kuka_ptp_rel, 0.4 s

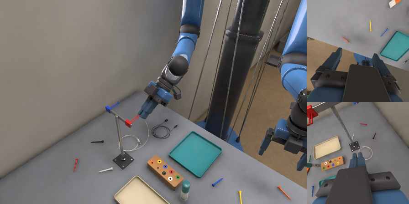R joints -16 -5 102 -31 -60 47, 546 -185 157, 69 -27 -68, -40 -92 -4, 5. L joints 8 14 97 0 -111 -9, 508 280 181, 0 0 -100, 0 -100 0, 94. Torso joints 805. Camera 1026 148 728, -65 -39 -66, -51 86 0

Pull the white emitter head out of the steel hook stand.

R: PTP_REL {A1 7.45, A2 4.02, A3 -11.32, A4 8.71, A5 -3.54, A6 -0.24}
R: GRIP(0.2)
L: PTP_REL {A1 0.01, A2 0.16, A3 -0.33, A4 0.00, A5 0.11, A6 0.00}
